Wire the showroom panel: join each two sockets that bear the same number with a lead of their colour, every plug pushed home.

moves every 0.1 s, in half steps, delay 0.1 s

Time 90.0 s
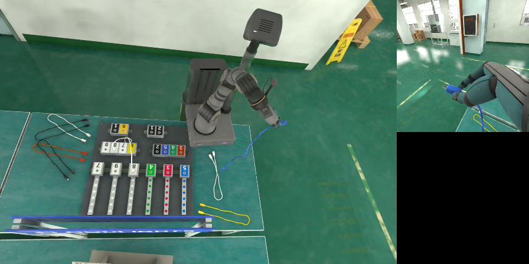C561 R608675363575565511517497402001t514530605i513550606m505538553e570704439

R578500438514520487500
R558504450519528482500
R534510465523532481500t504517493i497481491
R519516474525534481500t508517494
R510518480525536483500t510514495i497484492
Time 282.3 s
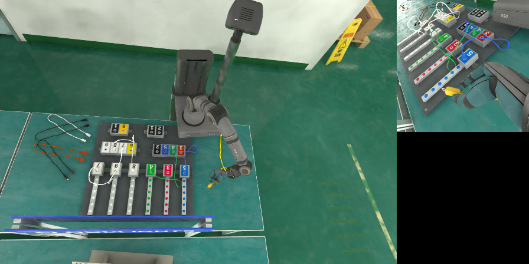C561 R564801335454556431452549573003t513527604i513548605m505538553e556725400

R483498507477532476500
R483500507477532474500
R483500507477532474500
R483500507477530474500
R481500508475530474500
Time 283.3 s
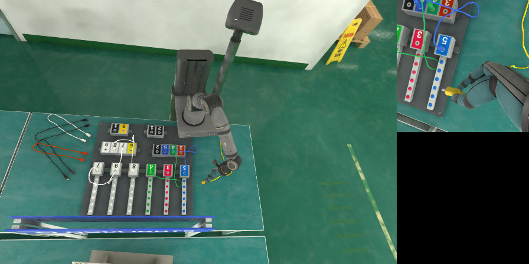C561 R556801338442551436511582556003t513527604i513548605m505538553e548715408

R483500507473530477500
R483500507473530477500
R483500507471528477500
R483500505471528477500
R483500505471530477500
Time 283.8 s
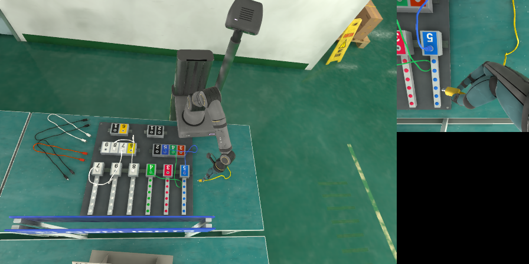C561 R553801340438549439534587535003t513527604i513548605m505538552e545710415

R483500507472530479500t502508498i501493498
R483500507472530479500
R483498507472530479500
R483500507472530479500
R485500507472532479500
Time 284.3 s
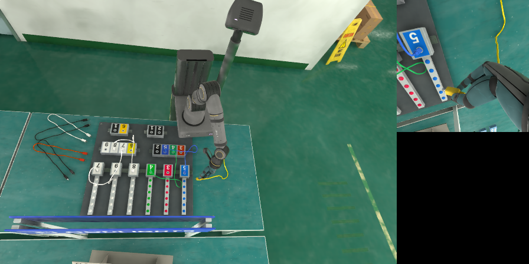C561 R549801342432547443553584506003t514528604i513549606m505538552e544707421

R485500507472532481500
R485500505472532481500
R483500505472532481500
R483500505472532481500t500507498i502491497
R483500505474534481500
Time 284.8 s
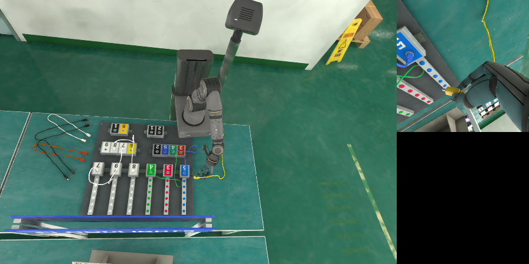C561 R545801343426546451563572471003t514528604i513549606m505538552e544705425

R483498505474534481500
R483498505474536481500
R483498505474536481500
R483500505474536481500
R483500505474536481500
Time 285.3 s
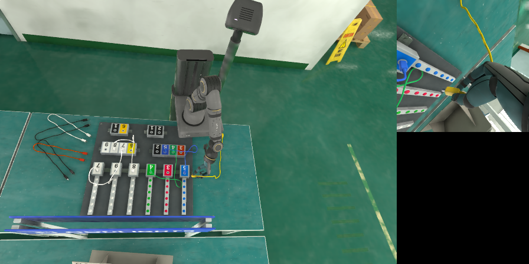C561 R542801345421547460562556444003t513528604i514549606m505538552e544705427

R483500505474536481500
R483498505476536480500
R483498505478536480500
R483498505478536480500
R482498503478536480500
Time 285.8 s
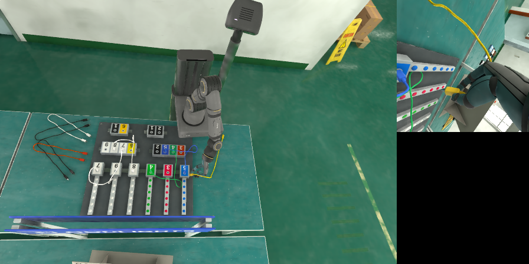C561 R538801347420553472550534420003t513528604i514549606m505538552e544705427

R482498503478536480500
R480498504480536479500
R481498506481536477500
R481498506481536477500
R484498503482532479500
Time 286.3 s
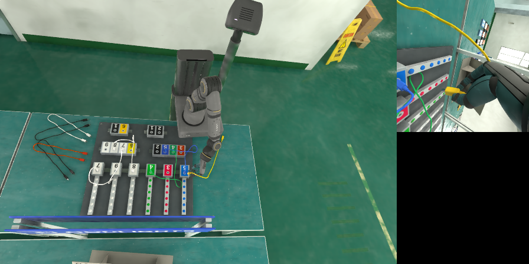C561 R534801348423562485529513405003t513528604i514549606m505538552e545705426

R488498502484528483500
R492498501489522486500
R494498501492516489500
hold
hold
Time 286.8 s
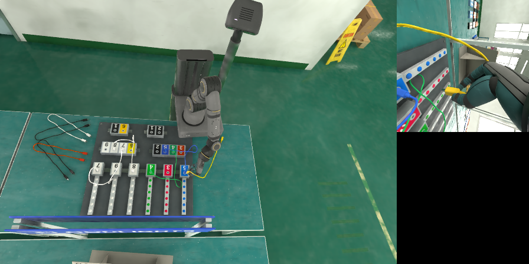C561 R532801350431572494507498400003t513528604i514549606m505538552e544705426

R498500498
hold
hold
hold
B498501500
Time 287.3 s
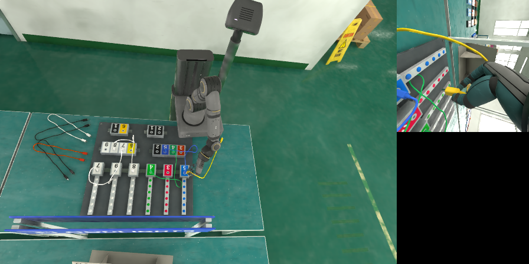C561 R531801350431572494506497400003t513528604i514549606m505538552e544705426

B490503500
B478507500
B466511500
B455514500
B447516500
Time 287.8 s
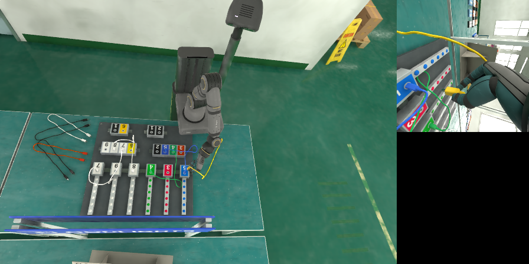C561 R532801355431572494506498400003t513528604i514549606m505538552e546705435

B442518500
B440519500
B440519501
B442518501
B447516500
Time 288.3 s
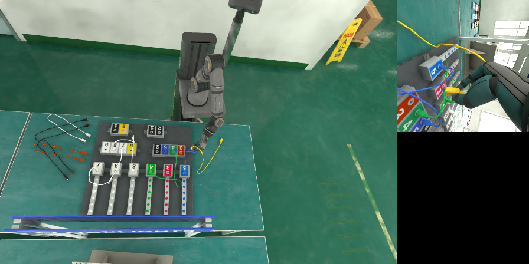C561 R538801390431572494506497400003t513528604i514549606m505538552e551705467

B454514500
B464511500
B476508500
B489504500
B498498500
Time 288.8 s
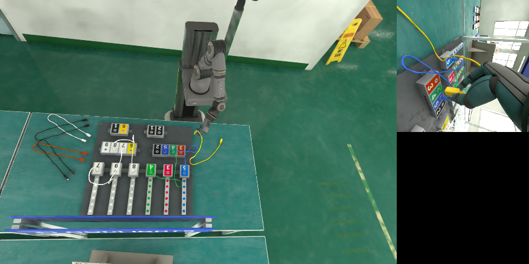C561 R541800413431572494506497400003t513528604i514549606m505538552e554705490

B502488500
B503477500
R494498501500502498500 B503467500
B504458500
B505450500
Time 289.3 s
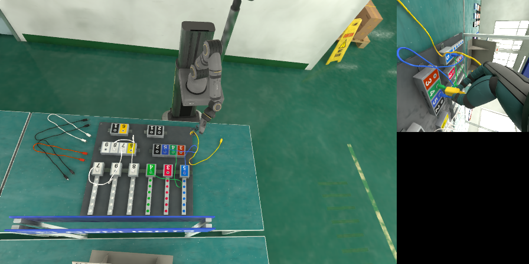C561 R533801412431572494506497400003t513528604i514549606m505538552e546705488

B506443500
B507438500
B508435500
B507433500
R500500498 B507433501
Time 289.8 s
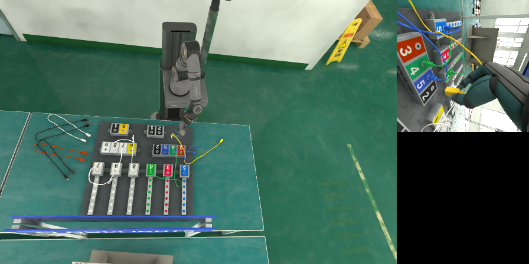C561 R506800405431573494505497400003t513528604i514549606m505538552e516705480

B507434501
B507437500
B506442500
B506449500
B505458500
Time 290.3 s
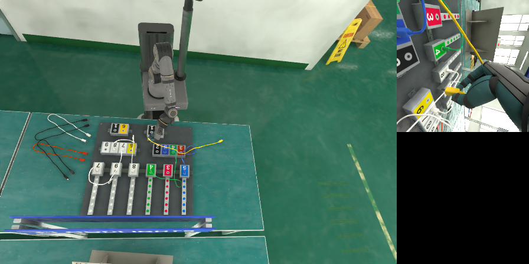C561 R469800394432573494505497400003t513528604i514549606m505538552e482705471

B504467500
B502476500
B501486500
hold
hold
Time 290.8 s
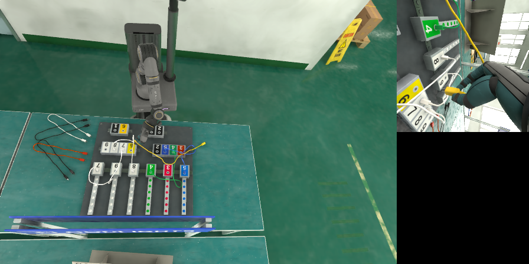C561 R453800390432573494505497400003t513528604i514549606m505538552e466705467

hold
hold
hold
R498512498
R498526500
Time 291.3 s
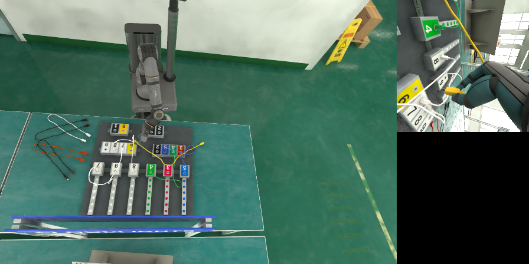C561 R454800390431573494505497400003t513528604i514549606m505538552e467705467

R498544498
R496560499498500498500
R493576497
R487586498495500497500
R479572496
